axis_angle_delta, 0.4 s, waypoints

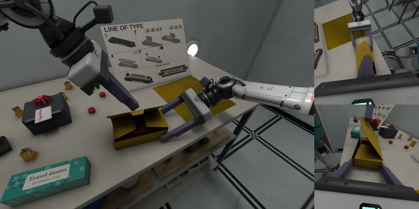R 477 -7 19, -25 85 -47, 96 29 0, 98. L 437 69 152, 13 -48 -87, -96 -28 0, 0. Base. Camera 155 1 397, 76 1 -65, 1 -100 0

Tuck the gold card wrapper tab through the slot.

right position: 0.6 0.2 0.0; rotation: 0.39 -0.44 -0.81 0.1; gripper: 8.8
left position: -0.2 -0.1 -0.1; gripper: 0.1
base: 0.0 0.0 0.0
